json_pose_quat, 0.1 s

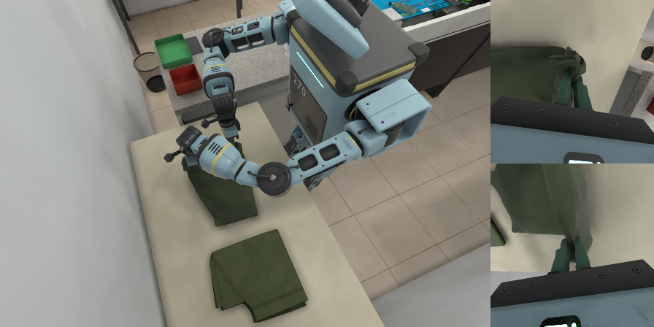R 368 -39 153, 1 25 -97, -1 -97 -25, 11. L 545 -41 160, 13 -28 -95, -5 -96 28, 7. Base. Camera 498 526 1041, -15 -46 -88, -93 36 -3
{"right": {"position": [0.368, -0.039, 0.153], "rotation": [0.127, -0.992, 0.004, -0.003], "gripper": 0.011}, "left": {"position": [0.545, -0.041, 0.160], "rotation": [0.141, 0.987, -0.013, 0.070], "gripper": 0.007}, "base": [0.000, 0.000, 0.000]}

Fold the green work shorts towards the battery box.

{"right": {"position": [0.366, -0.061, 0.154], "rotation": [0.119, -0.993, 0.005, -0.003], "gripper": 0.006}, "left": {"position": [0.543, -0.063, 0.159], "rotation": [0.157, 0.985, -0.014, 0.073], "gripper": 0.006}}
